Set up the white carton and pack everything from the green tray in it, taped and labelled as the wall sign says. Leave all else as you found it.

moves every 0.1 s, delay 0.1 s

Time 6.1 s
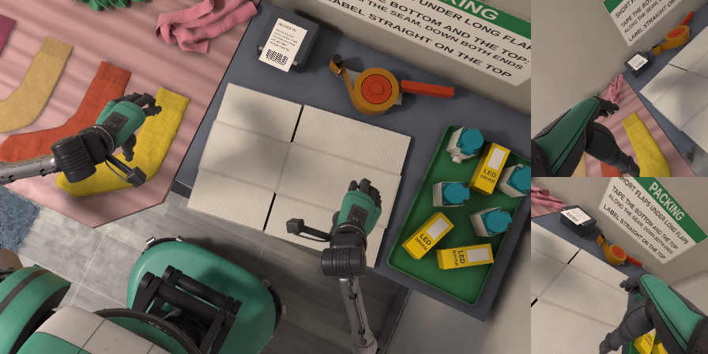C583 R537759261500600500544500590096t515488623i521606624m504606625r487607622l472604602e545757170 L431749301500600499456499410096t515512623i521394624m504394625r488393622l472396602e347741267

hold
R500497500 L500497499
R500491499e498493500 L500491499e501495499
R500484499e497485498 L500484499e502488496
R500477499e496478497 L499478499e501481495
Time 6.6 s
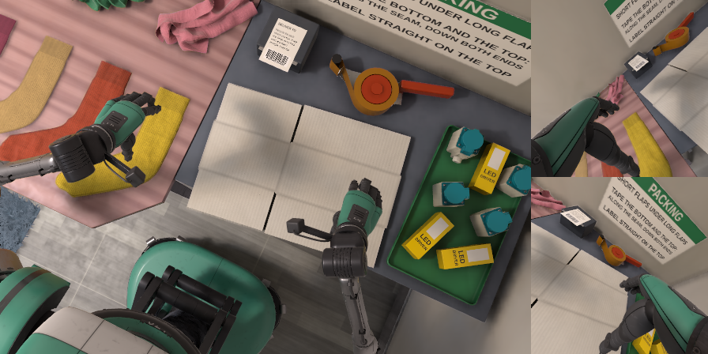C583 R537755261500600500544500590096t515488623i521606624m504606625r487607622l472604602e544754170 L431745301500600499456499410096t515512623i521394624m504394625r488393622l472396602e348739266

R499475499501500500500e496476499 L499475499501500500500e502479496
R499473500e497476501 L500472500e504479498
R500476500e497478500 L500476500500500500500e504480498
R501480500e497479499 L500481500e501481496
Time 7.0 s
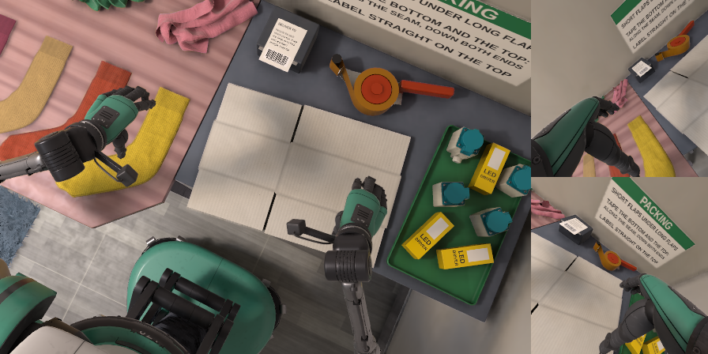C583 R537744261500600501544499590096t515488623i521606624m504606625r487607622l472604602e543744170 L431734300500600500456500410096t515512623i521394624m504394625r488393622l472396602e349730265

R500482500e496479498 L500482500e501482496
R499480500e496479499 L500480500e502481496
R500480500e497478499 L500479500e501480497
R500481500e497479499 L500480500e501480497
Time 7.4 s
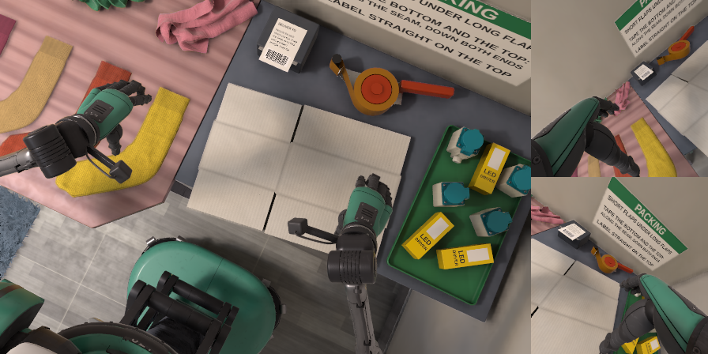C583 R537736261500600501544499590096t515488623i521606624m504606625r487607622l472604602e542735170 L431725301500600500456500410096t515512623i521394624m504394625r488393622l472396602e350721264

R500482500e497480499 L501481500e501481497
R500481500e497480499 L501481500e502482497
R500482500499500500500e497480499 L500482500e501482497
R500481500e497479500 L500481500e502482497
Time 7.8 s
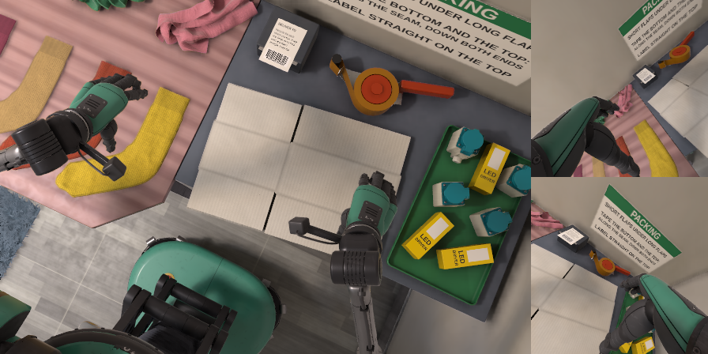C583 R537728261500600501544500590096t515488623i521606624m504606625r487607622l472604602e540727169 L431717301500600500456500410096t515512623i521394624m504394625r488393622l472396602e350713262

R500483500e496480498 L500483500499500500500e501482496
R500488500e496483496 L500488501e500484495
R500495500e497492497 L500495501e500493496
hold
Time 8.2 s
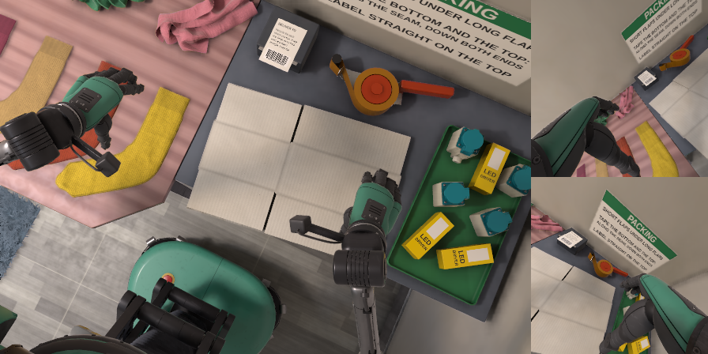C583 R537722261500600500544500590096t515488623i521606624m504606625r487607622l472604602e539720168 L431712301500600499456499410096t515512623i521394624m504394625r488393622l472396602e351707261

hold
L500498500
hold
hold
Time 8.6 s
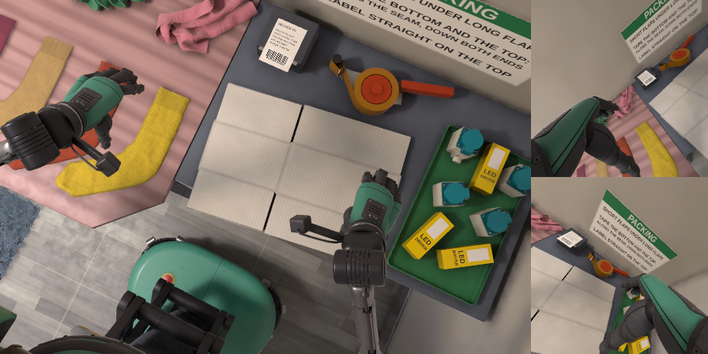C583 R537723261500600500544500590096t515488623i521606624m504606625r487607622l472604602e539720168 L431712301500600499456499410096t515512623i521394624m504394625r488393622l472396602e351708261

B502493502
B506479505
B510464508
B512456509
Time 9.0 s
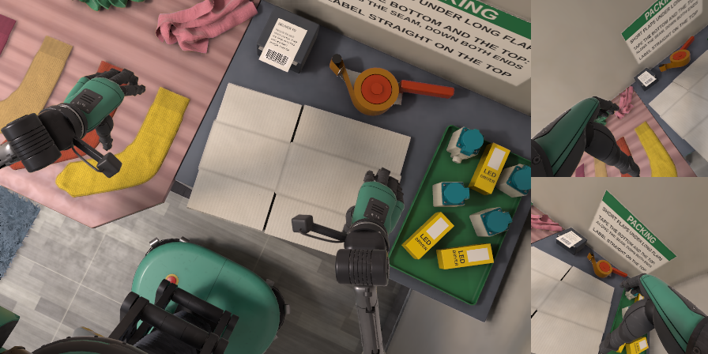C583 R540722262501600500543500590096t515488623i521606624m504606625r487607622l472604602e543720169 L433712300501600499457500410096t515512623i521394624m504394625r488393622l472396602e354708260

B511457509
B508468507
B504485503
hold
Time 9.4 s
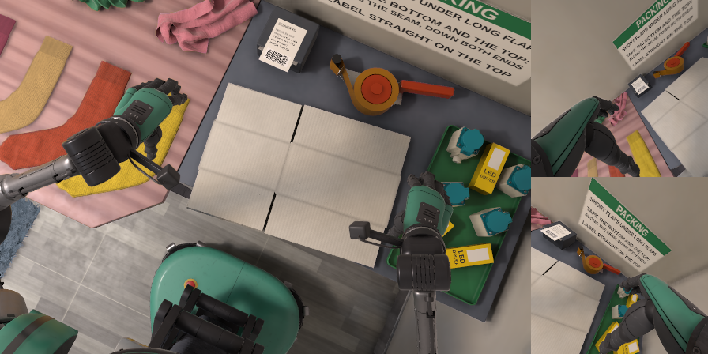C583 R560724260499600501541500591096t515488623i521606624m504606625r487607622l472604602e561720168 L453712296499600499459499409096t515512623i521394624m504394625r488393622l472396602e370708254

hold
hold
hold
hold
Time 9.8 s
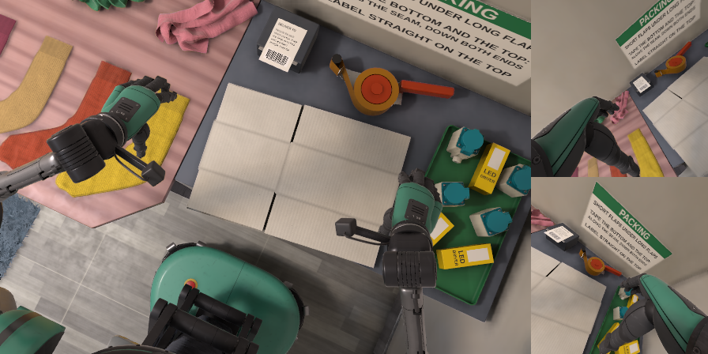C583 R554722261500600500541500591096t515488623i521606624m504606625r487607622l472604602e560720168 L447712297500600499459499409096t515512623i521394624m504394625r488393622l472396602e369708254

hold
hold
hold
hold
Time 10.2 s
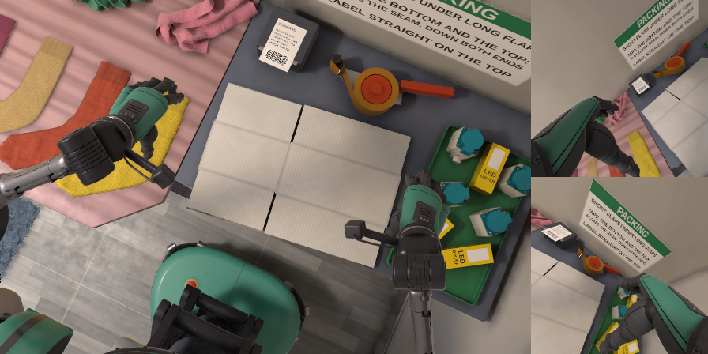C583 R556723261500600500541500591096t515488623i521606624m504606625r487607622l472604602e561720168 L449712297500600499459499409096t515512623i521394624m504394625r488393622l472396602e370708254

R510502482501495505500t500502501i500498501m500498500r500498500l500499501 L515515492506497502500t500498501i500502501m500502500r500502500l500501501
R520505463502491511500t500507501i500493501m500492500r500492500l500495503 L532530484512494505500t500493501i500507501m500508500r500508500l500505503
R524510455504489512500t500511501i500489501m500488500r500488500l500492504 L539537478516493506500t500489501i500511501m500512500r500512500l500508504
R520514457505488511500t500513500i500487500m500488500r500488500l500492504e492509447 L535537476517493505500t500487500i500513500m500512500r500512500l500508504
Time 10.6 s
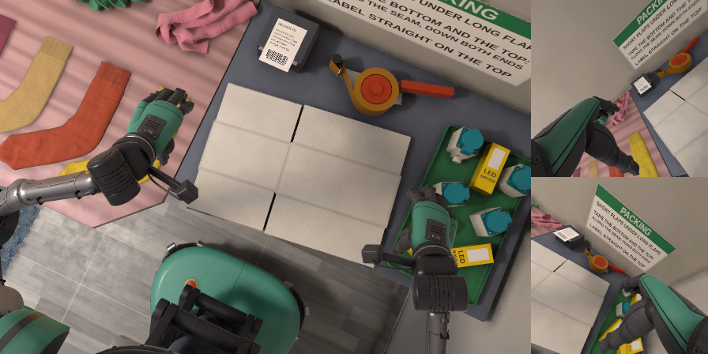C583 R562725249488599503531501595089t515495624i521598626m504599625r488599622l472600605e562721152 L459723292494599513465510407089t515505624i521402626m504401625r488401622l472400605e376713255

R515521462507487508500t500512500i500489500m500488500r500488500l501492504e483514452 L526540477517494504500t500488500i500511500m500512500r500512500l501508504
R510528468508487506500t500512500i500489500m500488500r500488500l501493503e475518457 L517542478517495504500t500488500i500512500m500512500r500512500l501507503
R506535474510488503500t500514500i500488500m500488500r500488500l501490502 L506545478517496503500t500486500i500512500m500512500r500512500l501510502
R504540479511489501500t500513500i500488500m500488500r500488500l500488501 L497546478517499502500t500487500i500512500m500512500r500512500l500512501
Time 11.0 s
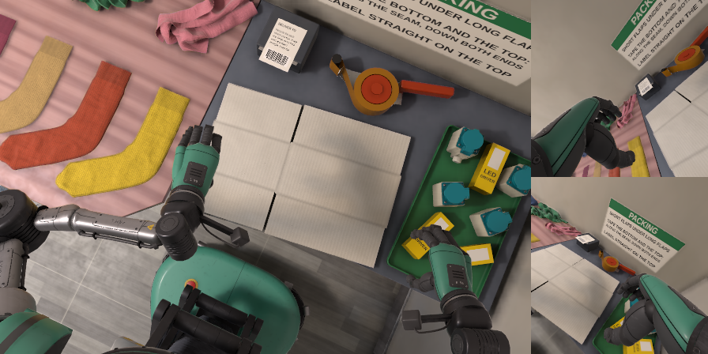C583 R566736235478597512513491599058t515510624i521583625m504584625r488584622l473589609e552728134 L466741283486592537470531410058t515490624i521417625m504416625r488416622l473411609e383722251

R502545484511489498500t500511500i500489500m500489500r500489500l500489500 L486546479514503500500t500489500i500510500m500511500r500511500l499511500
R499547490512490495500t500505500i500497500m500498500r500494500l499492500 L476544483510505497500t500495500i500503500m500502500r500506500l499508500
R496549495512491493500t500498500i500498500m500499500r500499500l499500500 L469543488506508494500t500502500i500502500m500501500r500501500l499500500
R494549499511491492500t500502500i500498500m500497500r500499500l500497500 L467543492503511492500t500498500i500502500m500503500r500502500l500503500e451476484
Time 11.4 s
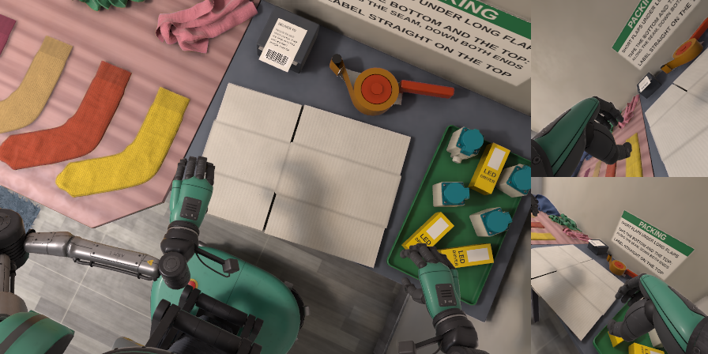C583 R566756231480594526497473596041t515519624i521575626m504576625r488574622l472578609e538735125 L457760276492585551465546418042t515481624i521425625m504424625r488425622l472422609e368722242

R494549503511491491500t500508499i500493499m500496499 L470542495500512490500t500492499i500506499m500504499e456470488
R495549505511492489500t500501500i500498500m500498500r500498500l500499500 L474542497497513489500t500499500i500502500m500502500r500502500l501501500
R495548506510493489500t500504500i500498500m500498500l500499500 L480540498495513488500t500496500i500503500m500502500l500501500
R494545506509494490500t500498500i500502500m500500501 L485538499495512488500t500502500i500498500m500500501l500501500
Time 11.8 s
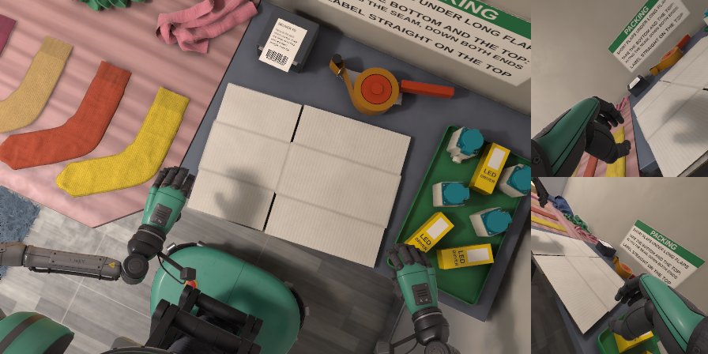C583 R564777233489591539482460590035t515522624i521571625m504573625r488573622l472576609e529740126 L446778273515587548458549424035t515478624i521429625m504427625r488427622l472424609e353711237

R495536505506496493500t500499500 L492533499496508492500t500501500
R496526503503498496500 L498526499497504496500i500498500
R499514501501499498500 L501514500
hold
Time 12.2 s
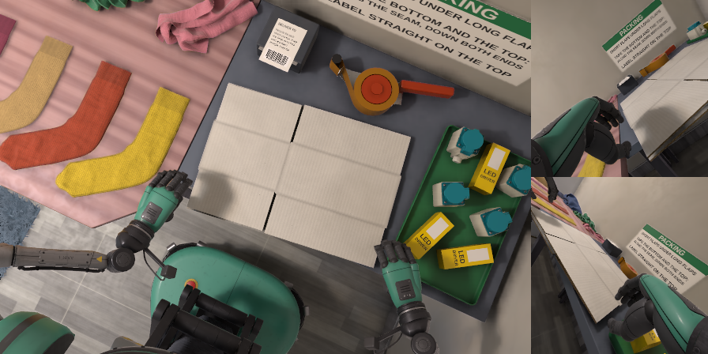C583 R563789235494590544475456586036t515522624i521572625m504573626r488573622l473575609e525742129 L445789272525587542456549425036t515478624i521427625m504427626r488427622l472425609e352711235

L501500500
hold
hold
hold
hold
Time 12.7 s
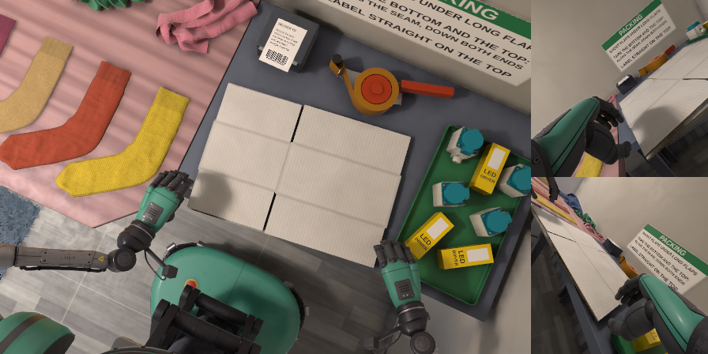C583 R563788235494590544475456586036t515522624i521572625m504573626r488573622l472575609e525742129 L445789272525587542456549425036t515478624i521427625m504427626r488427622l472425609e352712235

R501499500
L500499500
hold
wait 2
R499506501 L499509498499501501500
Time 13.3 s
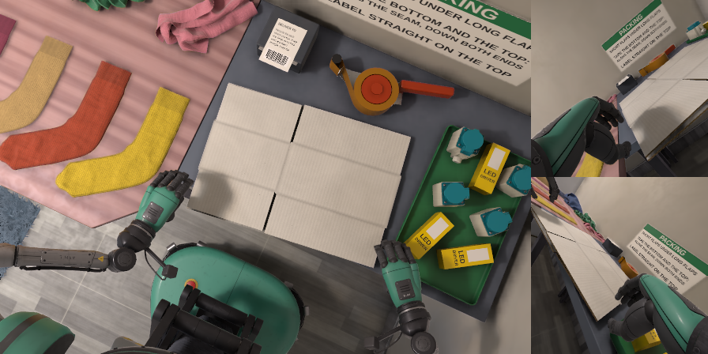C583 R563788235494590544475456586036t515522624i521572625m504573626r488573622l472575609e525742129 L445789273525587542456549425036t515478624i521427625m504427626r488427622l472425609e352712235

R497511501500500499500 L499517496
R494511502 L503515495499501501500
R491508502 L508508497499501500500
R488504498500502500500 L507504502500503500500
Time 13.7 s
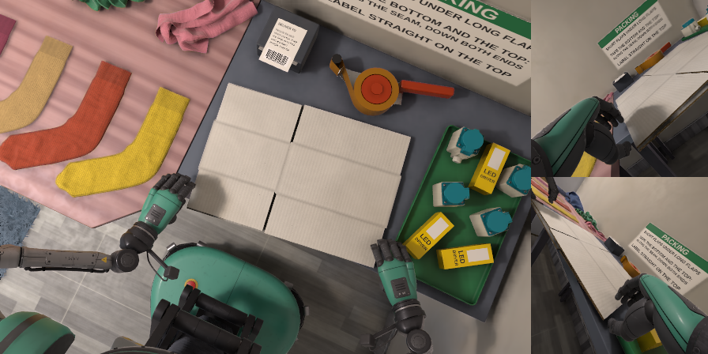C583 R561793236495590544475456586036t515522624i521572625m504573626r488573622l472575609e523743130 L446795271525588541454548425036t515479624i521427625m504427626r488427622l472425609e354715235

R485501493500505500500 L503501507500505500500
R483500488500507500500 L499499512500506500500
R483500486500507500500 L496499515500507500500
R490499488500506500500t504501500 L493499514500506500500
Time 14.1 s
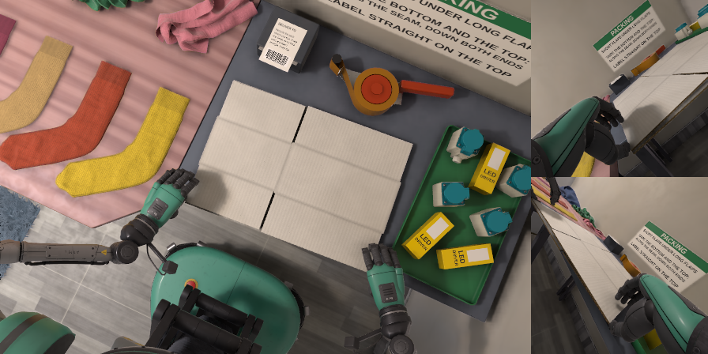C583 R556793232498590544481456588037t512520624i521572625m504573626r488573622l472575609e518743126 L446795275527588539449547428037t513479624i521427625m504427626r488427622l472425609e354714236

R499498491 L492498510500504500500
Rt503502500 L494498506t502500500
R502499498t500501500 L498499502
Lt500499500
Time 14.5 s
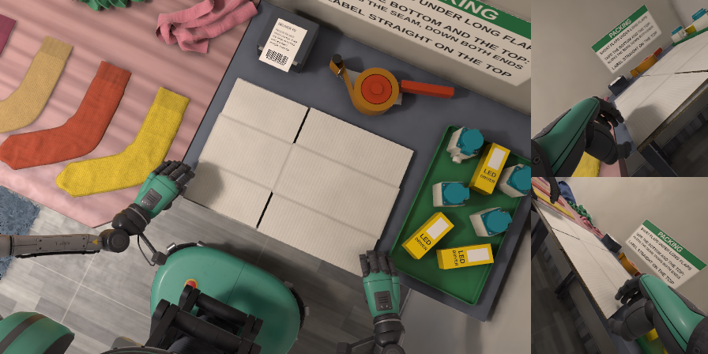C583 R555792229500590544485456589036t516522624i521572625m504573626r488573622l472575609e513742121 L444795278529588537445547431037t516479624i521427625m504427626r488427622l472425609e352710237

R500500500500501500500 Lt499500500
hold
hold
R499490500500499501500t499502500i500498500m500496499r500497500l500498500 L500487500499501499500
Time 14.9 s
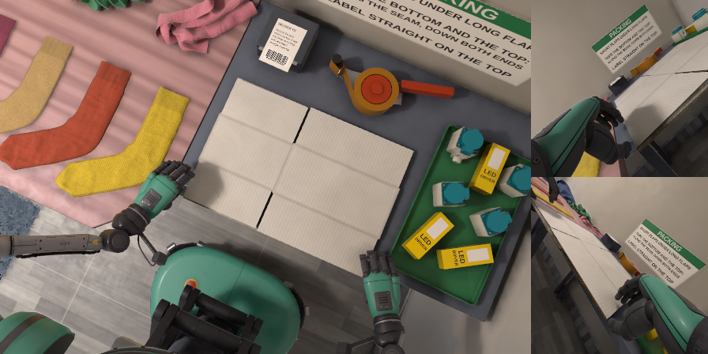C583 R555792229500590544485456589035t516522624i521572625m504573626r488573622l472575609e513742121 L443795278529588537446547431036t515479624i521427625m504427626r488427622l472425609e352710237

R498481500500499502500t499504500i500496500m500495499r500495500l500496500e500499496 L500476501498503497500
R492480499501499503500l500496500 L505476502497508494500
R484485499502499504500t500502500i500499500m500499500l500496500 L513485502495512492500
R474489500503498505500t501509498i500496499m500498499l500498500 L529490501494513492500e507500509
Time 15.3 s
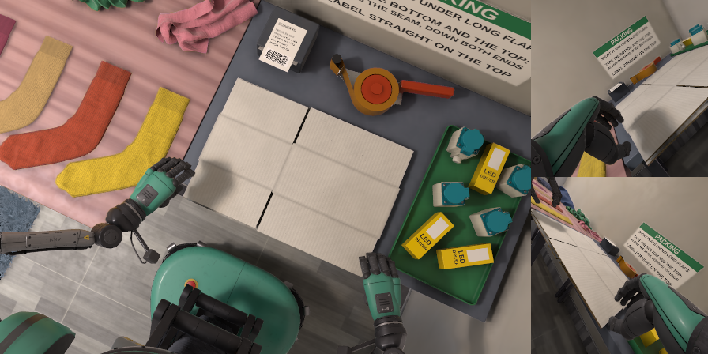C583 R551785229496589546486454588028t515525624i521568625m504568625r488568622l472571609e512741119 L446786278539587530442548434036t515479624i521427625m504427626r488427622l472425609e349704237

R467494500504497506500t500501500i500501500m500500501 L544491502495512493500
R465499500504497507500t501506499i500497500m500498500e491494488 L552491502496510494500
R464504500503498507500t500496501i500501501m500500501e494494488 L554492501497508496500
R466507502503499506500t500501500i500499500m500499500e494496492 L555493500498506498500
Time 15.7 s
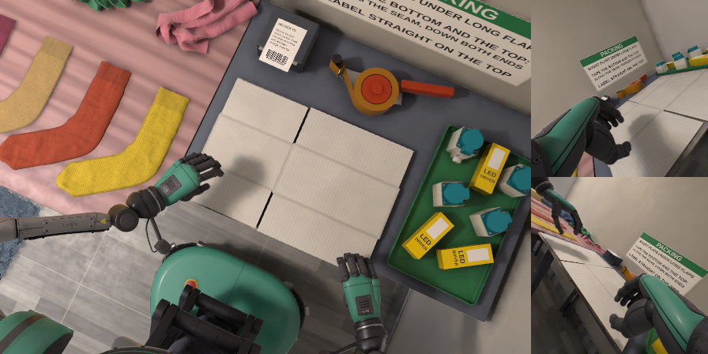C583 R536784229486586549487449585022t515530623i521567625m504567625r488568622l472570609e507739115 L467783279550585517437549440036t515479624i521427625m504427626r488427622l472425609e358711243

R468509505504499506500t500496501i500501500m500501500e497498496 L555495500499505499500
R471512508505499507500e500500500 L555496501499504500500
R474513510504499507500e502502504 L556498501499503501500
R483512510503499504500e502504507 L556499500500502502500
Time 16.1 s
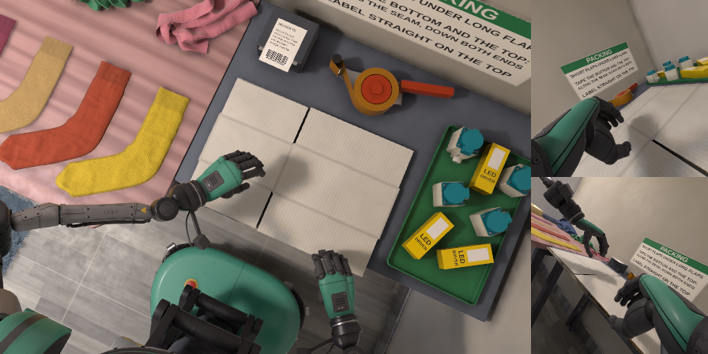C583 R523789232478581554491443582026t515527624i521567625m504568625r488568622l472570609e506739114 L491782279552585512434549443036t515479624i521427625m504427626r488427622l472425609e376717251

R492511508 L555501499501502503500
R497509507 L554505499502500506500e557499516
R498507507 L551510499502499508500e560496513
R498505507 L533516500502498509500
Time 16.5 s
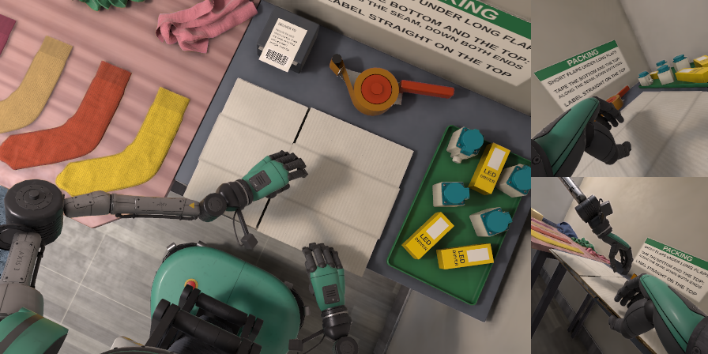C583 R520793235476580555491442581026t515526624i521568625m504568625r488568622l472570609e506740118 L514784280545588514430545445036t515479624i521427625m504427626r488427622l472425609e399717258

R498504506 L513522499502497508500
L501520499
L499516499
R499500500 L499512500
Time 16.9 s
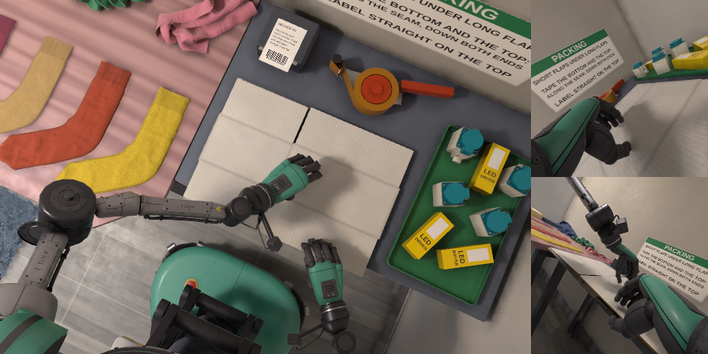C583 R520794237477580555491442581026t515526624i521568625m504568625r488568622l472570609e506741119 L518793280539591516428541444036t515478624i521427625m504427626r488427622l472425609e407720256

L500509500
L499509500500500501500t500502501
hold
Lt500506502
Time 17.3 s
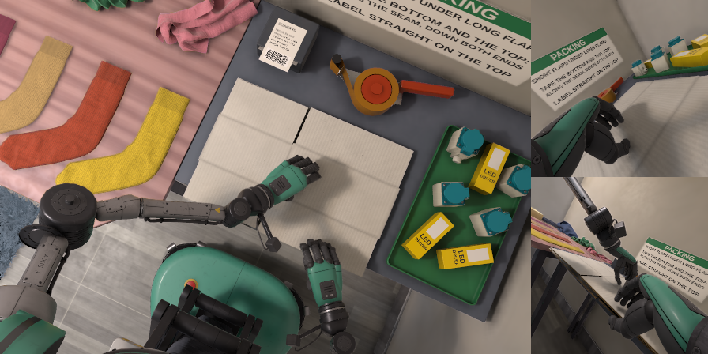C583 R520794237477580555491442581026t515526624i521568625m504568625r488568622l472570609e506741119 L517793279538591516428540444032t515474623i521427625m504427626r488427622l472425609e407720256

Lt500507502
Lt500508502
Lt500509502
R502501501 Lt500510502
hold
R502501501 Lt500511501
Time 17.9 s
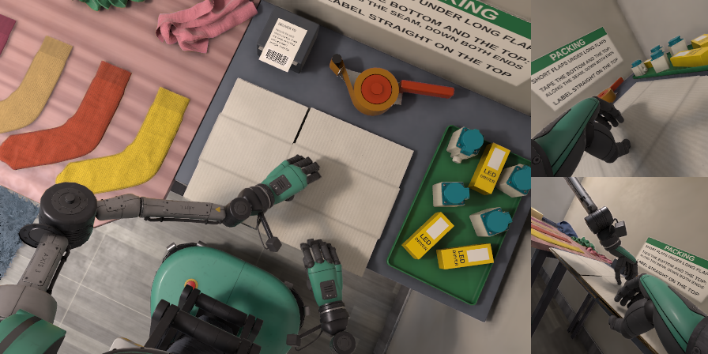C583 R520794237477580555491442581026t515526624i521568625m504568625r488568622l472570609e506741120 L517793280538591516428540444033t515475624i521427625m504427626r488427622l472425609e407720256

Lt500512501
hold
Lt500513502
R499500504
R494500508500499501500 Lt500513502
R491500511500498501500e505502505 Lt500514501
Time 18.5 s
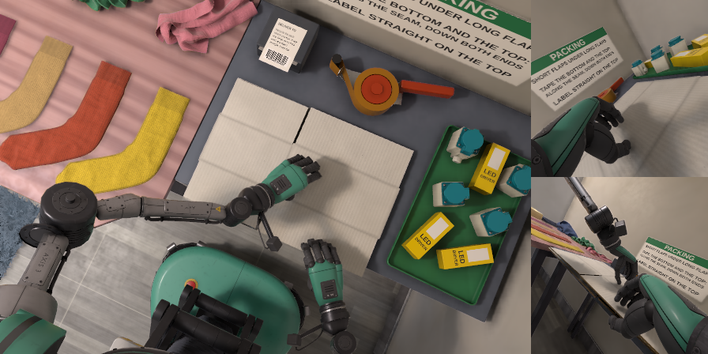C583 R520794237477580555491442581026t515526624i521568625m504568625r488568622l472570609e506742120 L517793280538591516428540444034t515476624i521427625m504427626r488427622l472425609e407720256

R490499512e507501504 L500509500
R489499511e508500502 Lt499515501
R489499510e506501502
R490498509 Lt499515502
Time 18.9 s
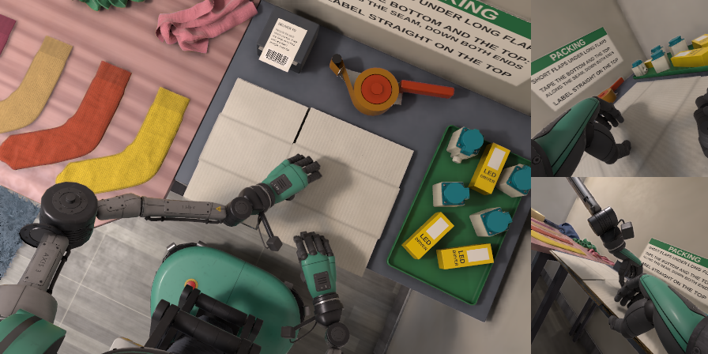C583 R514794242475580555490442581027t515526624i521568625m504568625r488568622l472570609e509742122 L518793280538591516428540444035t515477624i521427625m504427626r488427622l472425609e407720256

R491496508t500501500
R495494507502500501500 Lt499516502
R503494504506501501500e495501502
R512496500508502502500t500504499e497500501
